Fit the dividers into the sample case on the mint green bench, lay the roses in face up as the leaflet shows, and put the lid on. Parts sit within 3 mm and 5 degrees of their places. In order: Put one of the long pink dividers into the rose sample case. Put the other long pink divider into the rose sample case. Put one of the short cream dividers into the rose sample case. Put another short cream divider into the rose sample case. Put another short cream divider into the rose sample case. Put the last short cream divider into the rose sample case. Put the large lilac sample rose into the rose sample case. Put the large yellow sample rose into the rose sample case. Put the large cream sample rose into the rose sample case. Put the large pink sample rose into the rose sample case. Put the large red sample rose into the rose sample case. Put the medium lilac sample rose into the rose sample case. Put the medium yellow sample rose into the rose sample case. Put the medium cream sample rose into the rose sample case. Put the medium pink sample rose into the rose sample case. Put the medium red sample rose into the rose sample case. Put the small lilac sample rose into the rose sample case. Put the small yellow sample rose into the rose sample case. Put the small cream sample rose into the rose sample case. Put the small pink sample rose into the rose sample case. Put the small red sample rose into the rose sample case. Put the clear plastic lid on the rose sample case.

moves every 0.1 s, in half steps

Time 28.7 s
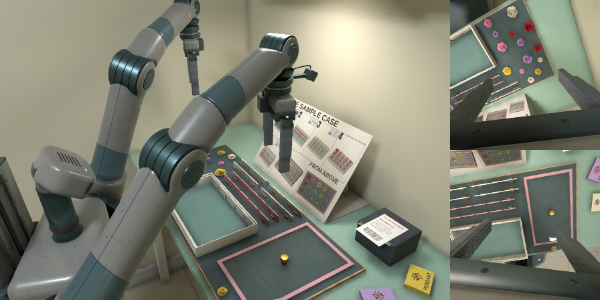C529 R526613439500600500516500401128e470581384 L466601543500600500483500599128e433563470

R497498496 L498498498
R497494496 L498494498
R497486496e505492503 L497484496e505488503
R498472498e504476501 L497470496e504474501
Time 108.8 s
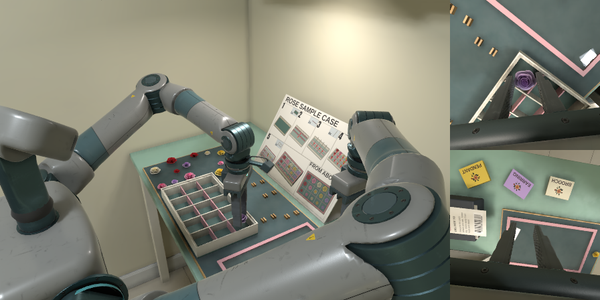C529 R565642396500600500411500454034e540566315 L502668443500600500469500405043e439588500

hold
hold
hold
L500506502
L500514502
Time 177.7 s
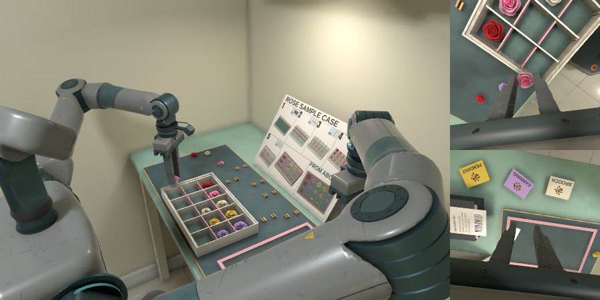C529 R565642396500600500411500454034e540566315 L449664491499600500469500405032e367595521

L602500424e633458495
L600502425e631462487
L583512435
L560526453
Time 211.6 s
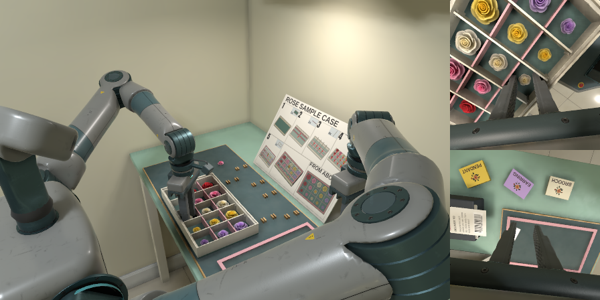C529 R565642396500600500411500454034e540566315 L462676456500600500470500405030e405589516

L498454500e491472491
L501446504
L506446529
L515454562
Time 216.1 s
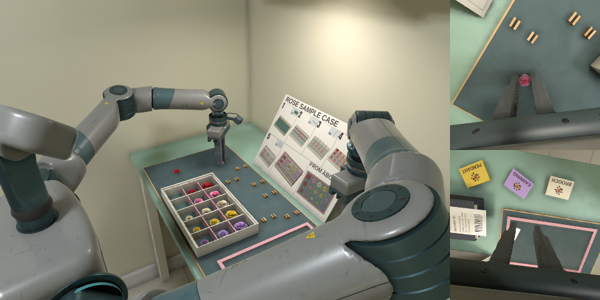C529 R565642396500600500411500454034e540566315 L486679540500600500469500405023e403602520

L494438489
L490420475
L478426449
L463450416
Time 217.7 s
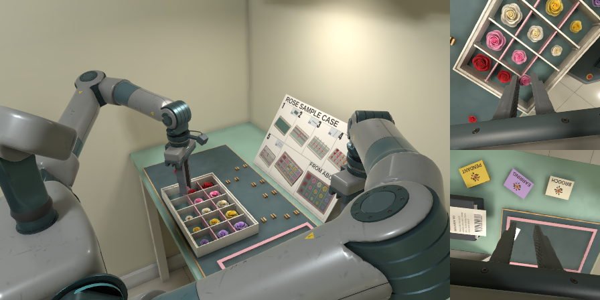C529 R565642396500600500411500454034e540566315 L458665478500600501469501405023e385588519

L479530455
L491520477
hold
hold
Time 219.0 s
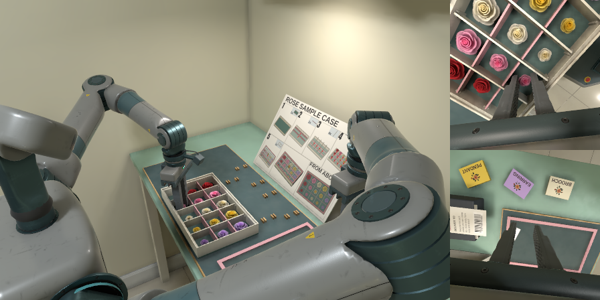C529 R565642396500600500411500454034e540566315 L455677469501600500470500405023e389593520

L498502498500500500510
L500500500500500500507
hold
hold
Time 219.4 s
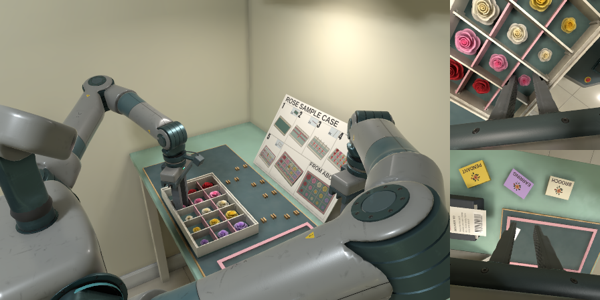C529 R565642396500600500411500454034e540566315 L455678470500600500470500405030e389593520

L498496498
L498484498
L498470498
L500454498e495474493
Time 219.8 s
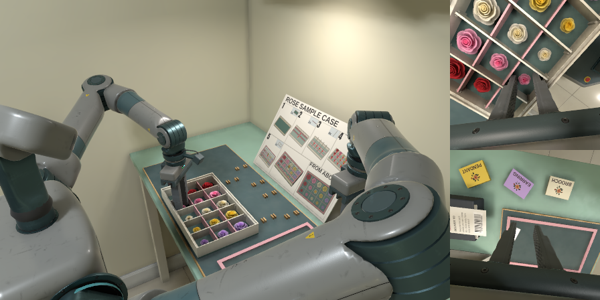C529 R565642396500600500411500454034e540566315 L455676470500600500470500405030e388592520

L499446504e489472492
L491446536e463484495
L482454571e437502501
L475470605
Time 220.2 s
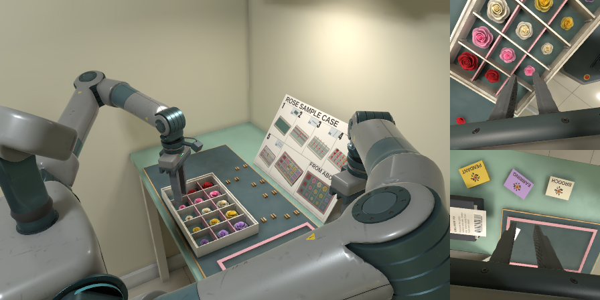C529 R565643396500600500411500454034e540566315 L454667475500600500470500405030e382589520

L472484623
L469496632
L469500634500500502504
L469500634e443530500
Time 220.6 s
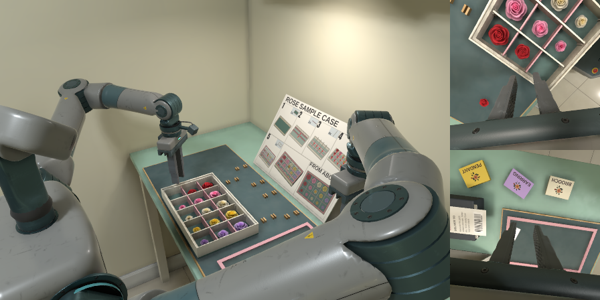C529 R564642396500600500411500454034e540566315 L449665497501600499470499405034e367596521

L469500634e455524498
L469502634e461520498
L472510625504502499500
L478526596
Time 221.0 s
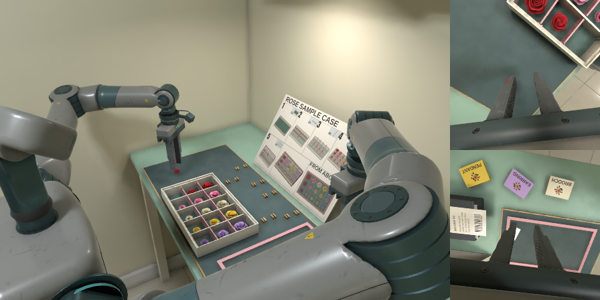C529 R564642396500600500411500454034e540566315 L445666520500600499469499405034e359600521

L486540559
L494534527
hold
hold
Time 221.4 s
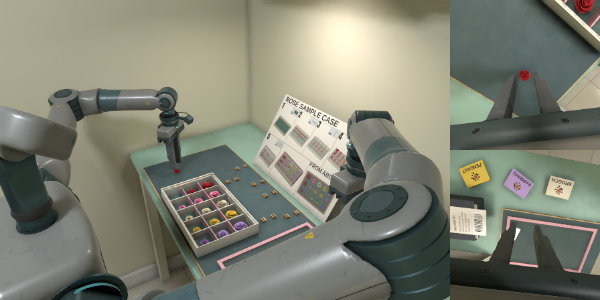C529 R565642397500600500411500454034e540566315 L443672528500600500469500405034e358604521

hold
L500512498
L500526498
L500534498
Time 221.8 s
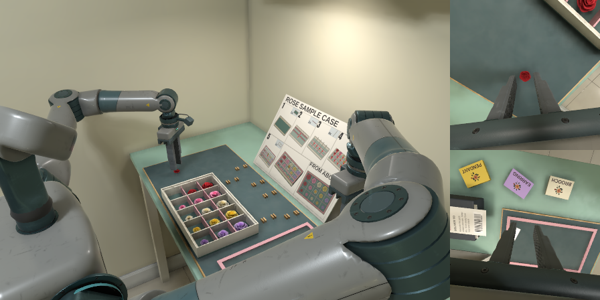C529 R564642396500600500411500454034e540566315 L443673528500600500469500405034e358604521

L498534498
L500524498
L498514498
L500504498
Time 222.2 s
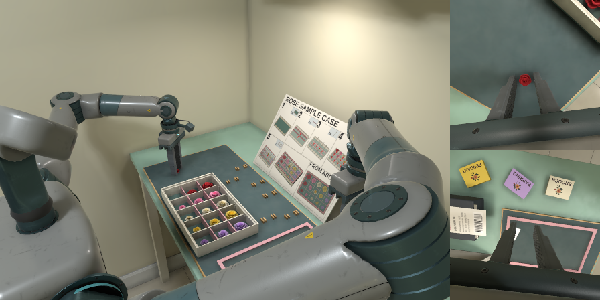C529 R564642396500600500411500454034e540566315 L443679528500600500469500405034e358606521

hold
hold
L500498498500500500484
hold
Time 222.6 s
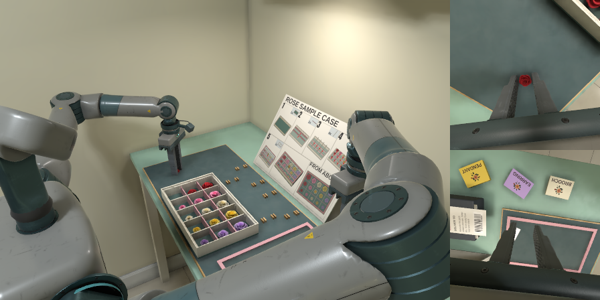C529 R564642396500600500411500454034e540566315 L443679528500600500469500405023e358606521

hold
L500498498500500500492
L500484498
L500462498
L501440492e506474497
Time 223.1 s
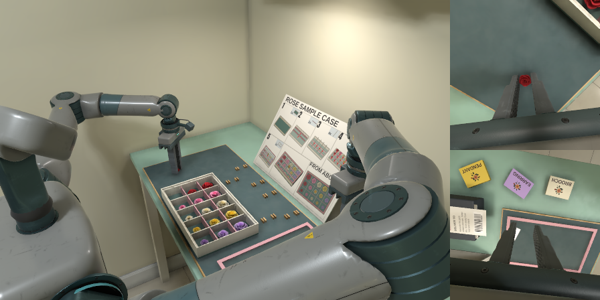C529 R565642397500600500411500454034e540566315 L443677528500600500469500405023e358606521

L501424480
L503430455
L507450424
L511474397
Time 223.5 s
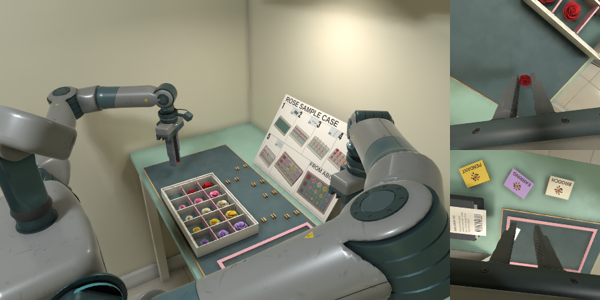C529 R564642396500600500411500454034e540566315 L444666522500600500469500405023e358601521

L513488385
L513494381e535478501
L513498379e540472500
L513500381e546470499
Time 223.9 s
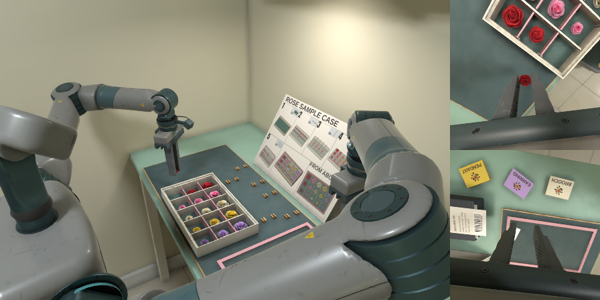C529 R565642396500600500411500454034e540566315 L446665502500600501469501405023e363597521

L511506385e553474500
L510514404
L506526430
L502528461
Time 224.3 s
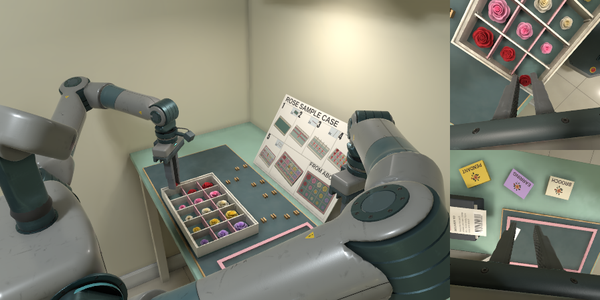C529 R565642396500600500411500454034e540566315 L448666486500600501469501405023e371594521

L499518482
L499506494
hold
hold
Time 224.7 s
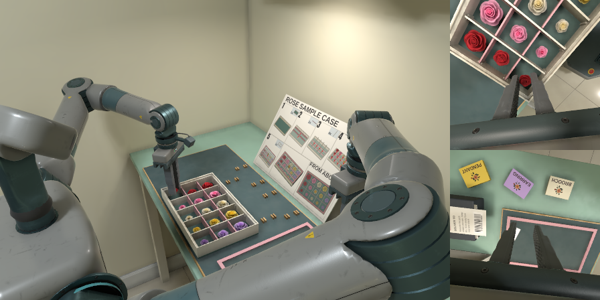C529 R565642396500600500411500454034e540566315 L448669483500600500469500405023e372594521

R479512505 L502512498
R458526514 L502526498500498500500
R427544525 L502538498
R408556534 L500540498
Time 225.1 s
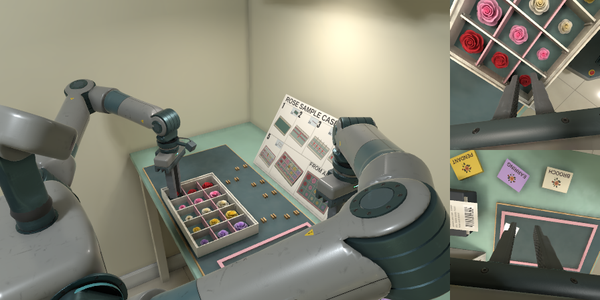C529 R559646399500600500411500454034e540566316 L448673483500600500470500405023e373596521

R392566538e497496547 L500530498
R387570541e496496557 L500518498
R388572539e495500563 L500506498
R396572536e498506567 L498502498500500500510
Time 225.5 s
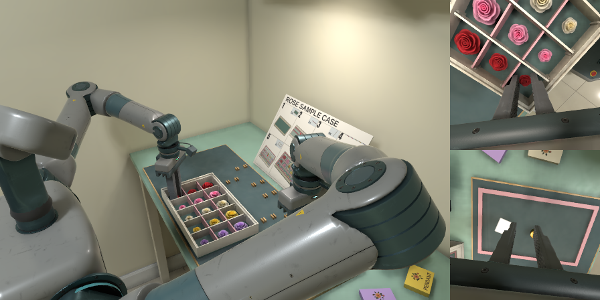C529 R538660407501600500411501454034e539565325 L448678483500600500470500405023e374598522

R421570526e501512559 L498500498500500500507
R450560515 L500496498
R475540506 L500484498e502490498
R490518501 L499468496e499482496
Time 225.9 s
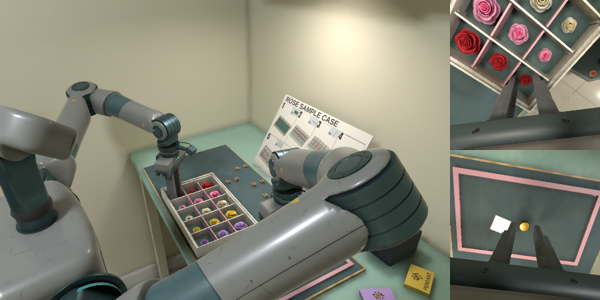C529 R529670410501600500411500454034e539566333 L448677483500600500470500405030e374598522

L499454496e497476494
L500440498e497474492
L501420506e493468491
L501402518e486466490
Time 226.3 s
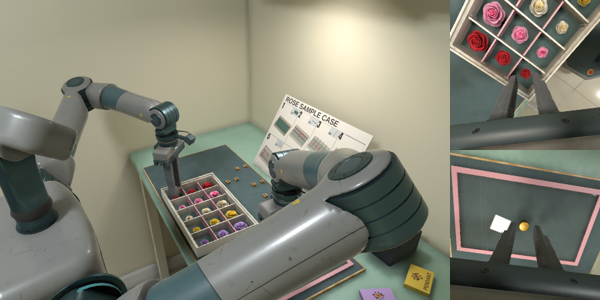C529 R529670410500600500411500454034e540567333 L448665484500600500470500405030e372593521

L499404547e476476491
L497418577e471490494
L495440606e469502496
L496456622e478510499
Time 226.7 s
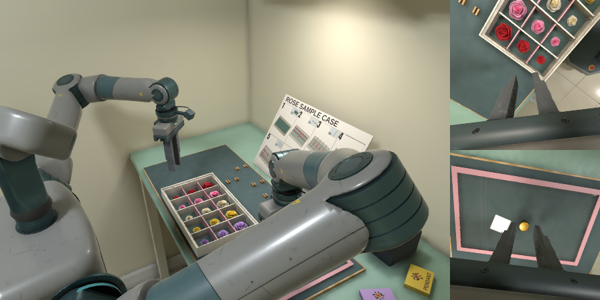C529 R529670410500600500411500454034e540567333 L448652498500600499470499405030e367591519

L496464626e482510501
L497466628e492508501
L496466626e500502500
L496468622e508500501
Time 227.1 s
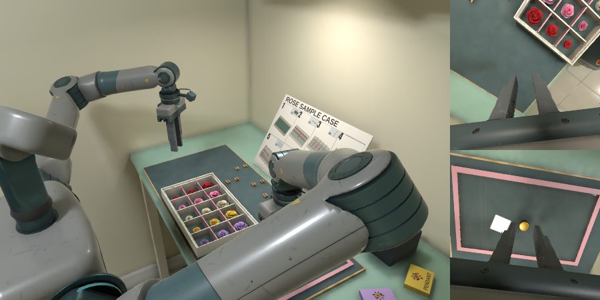C529 R529670410500600500411500454034e540567333 L448646520500600498470499405030e364592519

L497474602e512496500
L497480577
L499488547504502501500
hold
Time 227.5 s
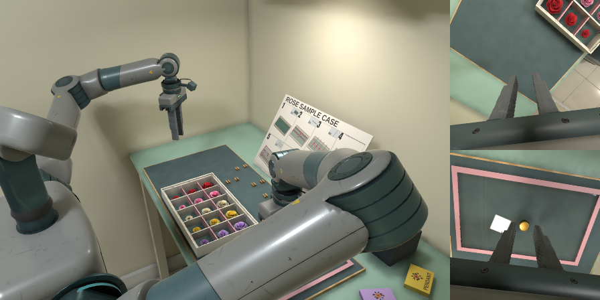C529 R529670410500600500411500454034e540567333 L448643533500600499469499405030e365592519

hold
L500498498502500500500
hold
hold
hold
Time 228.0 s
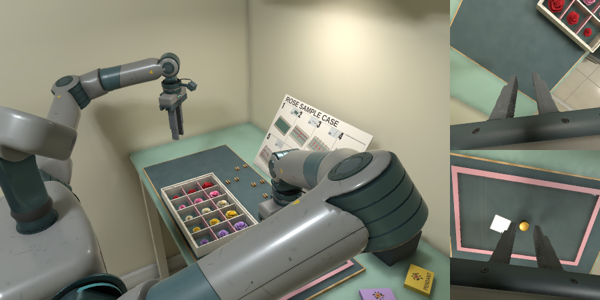C529 R529670410500600500411500454034e540567333 L448643533500600500469500405030e365592519

R499500496
R501500496
hold
R501500496
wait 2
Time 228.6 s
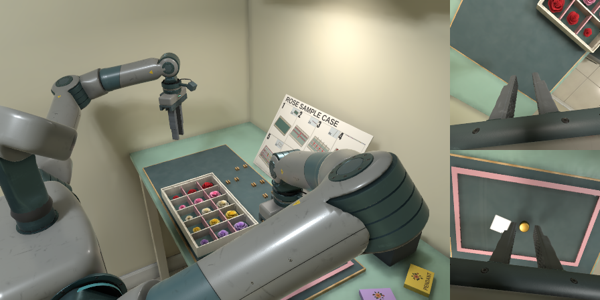C529 R529670410500600500411500454034e540567333 L448643533500600500469500405030e365592519

hold
R500514498
R500528500e518530510
R500538500e525546508 L500496498
R502538502500500502500
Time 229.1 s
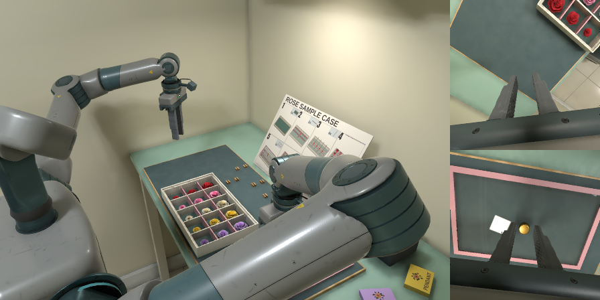C529 R529673410500600500411500454034e542571334 L448643533500600500469500405030e365592519

R502526498
R500512498
hold
hold
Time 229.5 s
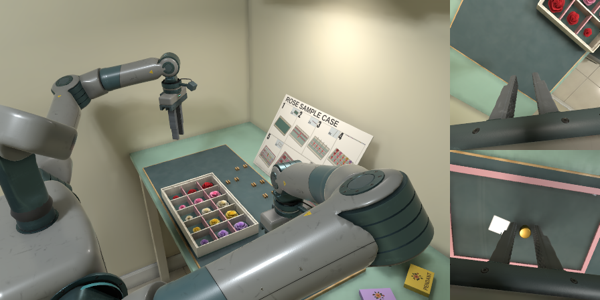C529 R530678410499600500411499454034e544574334 L448643534500600500469500405030e365592519

hold
hold
R500498498500500500478
hold
hold
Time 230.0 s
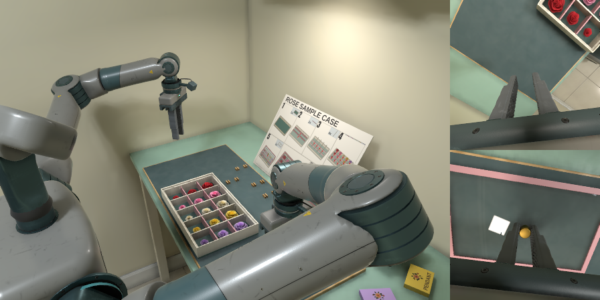C529 R530678410499600500411499454021e544574334 L448643534500600500469500405030e365592519

hold
R500494498
R500486498
R500474498
R500460498
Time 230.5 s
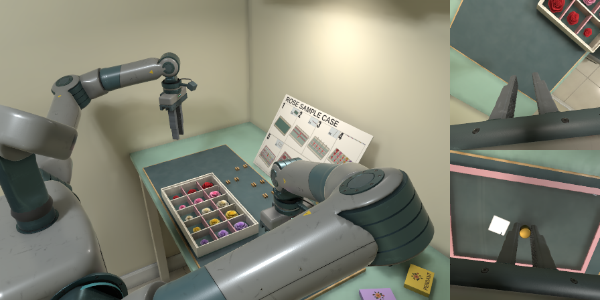C529 R530675410499600500411499454021e543573334 L448643534500600500469500405030e365592519

R498446498
R500434498
R492428503500492500500
R480432515500476498500
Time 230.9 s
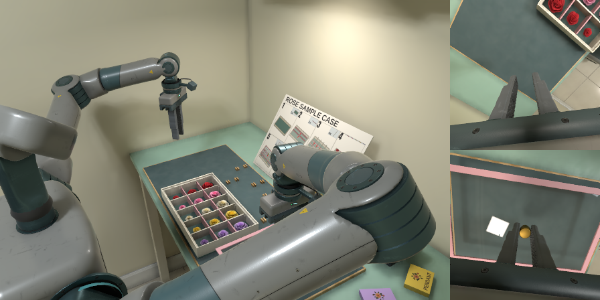C529 R529666411499600500412499453021e541569331 L448643534500600500469500405030e365592519

R464448532500462500500e484482531
R450468546500456500500
R441486553500454500500
R439494555502452500500
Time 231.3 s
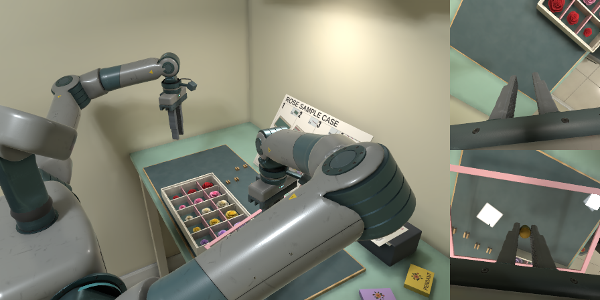C529 R522660418500600499426499433021e539567338 L448643534500600500469500405030e365592519

R439496555502452500500
R439496555502452500500e484508569
R437498556500454500500e481508574
R437498556500454500500e479510574
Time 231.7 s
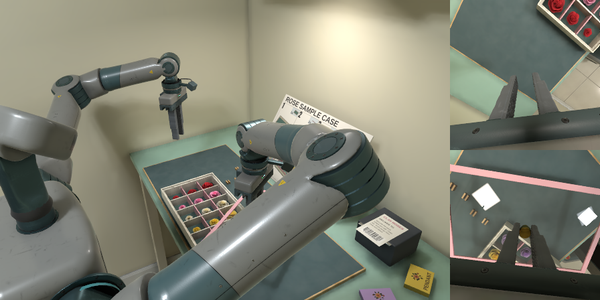C529 R510660429500600500451500413021e536568350 L448643534500600500469500405030e365592519

R437498556500452500500e480514572
R437498556502452500500e478516570
R439496555502452500500e476516568
R437496556502454500500e474518569
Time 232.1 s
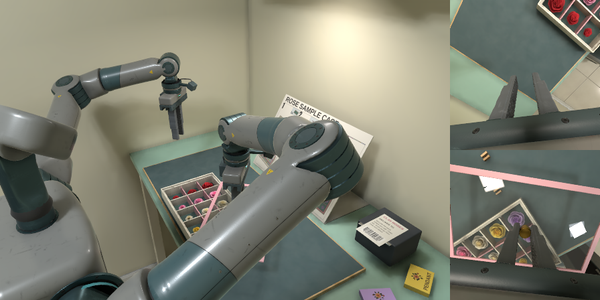C529 R500660440500600500479500402021e532570362 L448643534500600500469500405030e365592519

R437496556500454500500e472518569
R437496556500452500500e468520569
R439496555500452500500e466520570
R437498556502452500500e465524568
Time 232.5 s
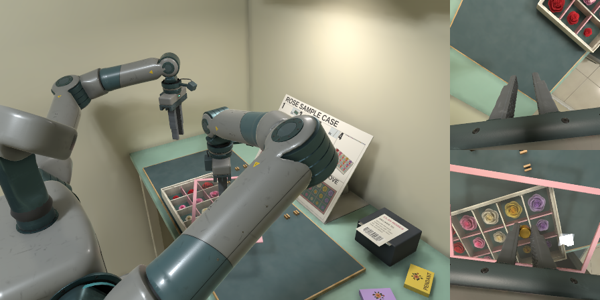C529 R490660449500600499504499400021e527573374 L448643534500600500469500405030e365592519

R437498556502454500500e461522566
R437498556502454500500e459524567
R443502553500456500500e461526562
R450508546500458500500e464528556
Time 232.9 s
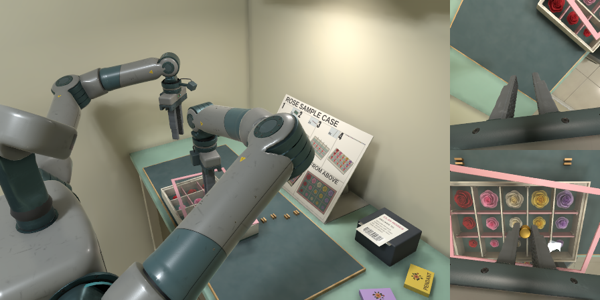C529 R480660459501600500532499405021e520576386 L448643534500600500469500405030e365591519

R462510532500468500500e474524540
R478506517e485518524
Re495508509
hold
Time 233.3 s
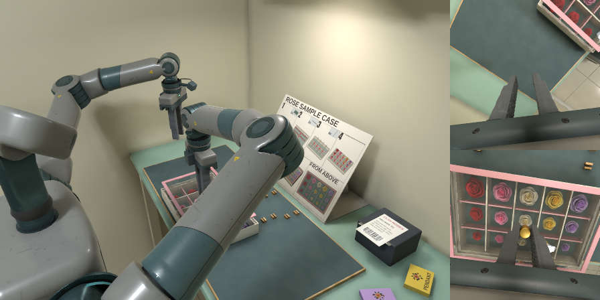C529 R475662464501600500545499411021e517579391 L448643534500600500469500405030e365591519

hold
hold
R499506496500498502500
R501516496
R501524496
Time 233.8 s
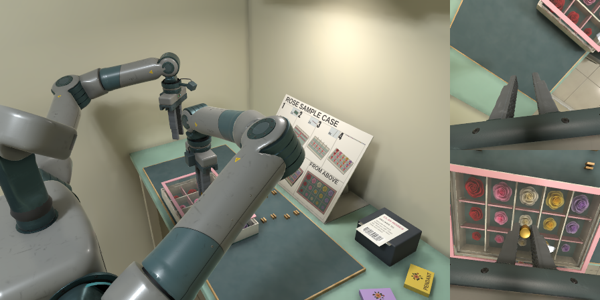C529 R475663463500600500546500411021e517580391 L448643534500600500469500405030e365591519

R499524496
R499520496
R499514496
R499510496
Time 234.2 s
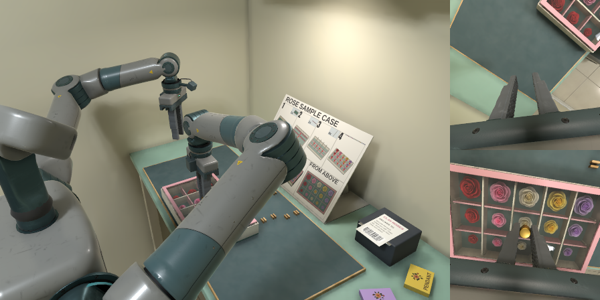C529 R475667463500600500546500411021e518583391 L448643534500600500469500405030e365592519

R500510498
R498508498
R498504498
R500502498
hold
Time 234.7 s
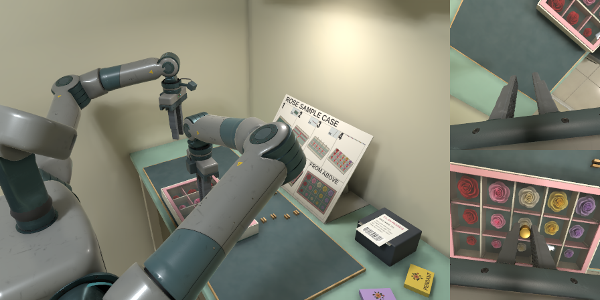C529 R475669463500600499546500411021e518584392 L448643533500600500469500405030e365591519

hold
R500504498502500500513
hold
hold
hold
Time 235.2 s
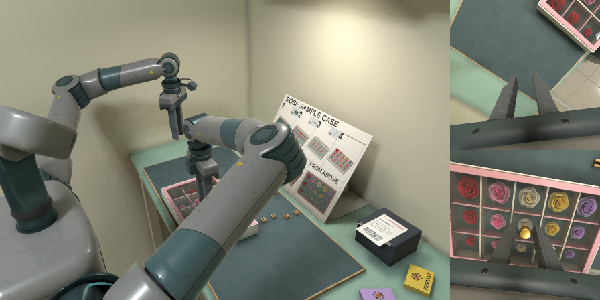C529 R475670463500600500546500411034e518584392 L448643534500600500469500405030e365592519

R499490496
R499476496
R499462496
R500450498
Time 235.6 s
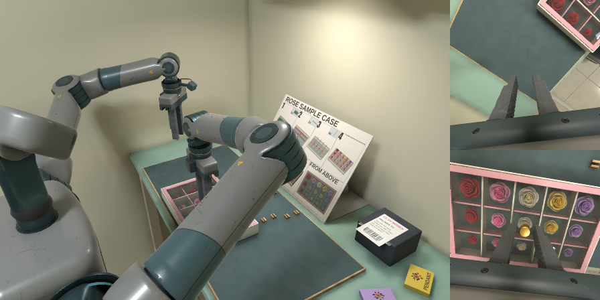C529 R475667463500600500546500411034e518582391 L448643534500600500469500405030e365592519

R503434492e494466487
R507414479e498454474
R519410453e515450451
R534428418e540458425
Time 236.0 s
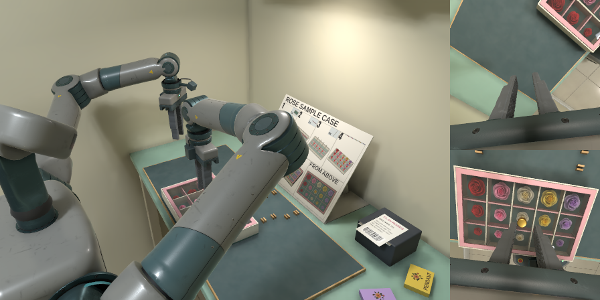C529 R477654460500600500546500411034e518575386 L448643534500600500469500405030e365591519

R547450394e555466407
R553466381e562476396
R557472376e561482390
R556476374e558486386
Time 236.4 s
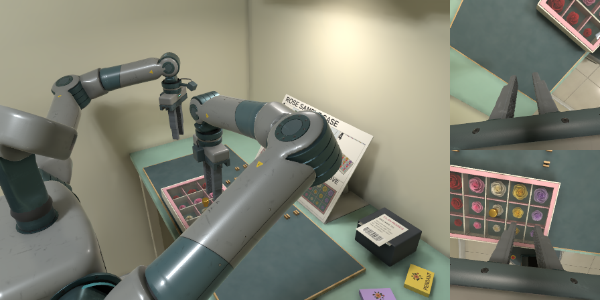C529 R485646441500600501546501411034e528569368 L448643533500600500469500405030e365592519

R554476375e554490383
R555476377e547494382
R548478388e539500391
R539482409e527502411
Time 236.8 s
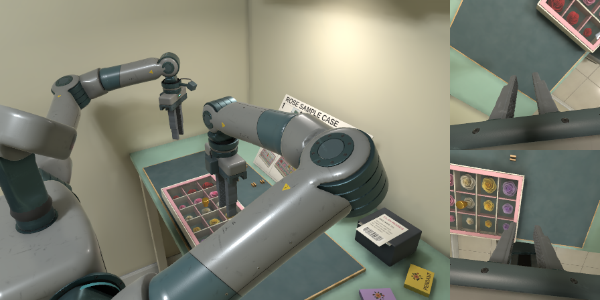C529 R495642421500600501546501411034e537567347 L448643533500600500469500405030e365592519

R527488437
R513494466
hold
hold
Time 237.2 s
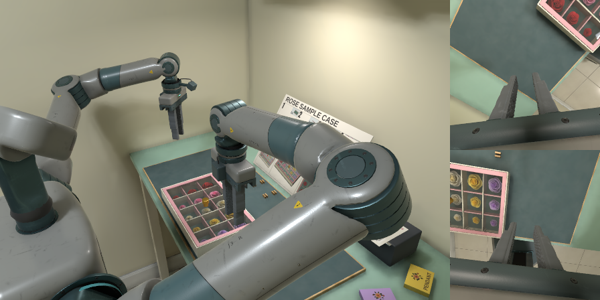C529 R498641413500600501546501411034e539567338 L448643534500600500469500405030e365592519

hold
hold
hold
hold
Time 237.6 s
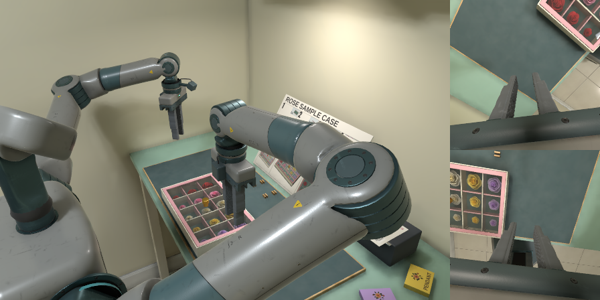C529 R498641413500600500546500411034e539567339 L448643534500600500469500405030e365592519

R500498498
hold
hold
hold
